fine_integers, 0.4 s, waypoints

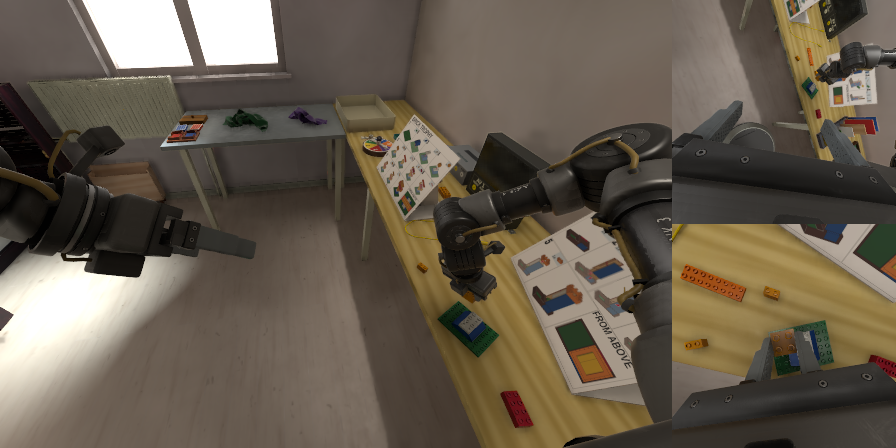R 451 -433 104, 4 -46 -89, -89 -42 17, 30. L 382 99 450, 30 -60 -74, -51 -76 41, 110. Base. Camera 132 -15 698, 73 -13 -67, -18 -98 0
45115,-43322,10398,23300,-14194,4014,3011,38183,9873,44985,24394,-5680,6192,11000,0,0,0

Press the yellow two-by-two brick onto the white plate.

40950,-42555,7590,23051,-13664,3403,28,38237,9883,44913,24397,-5680,6186,11000,-2,0,-3
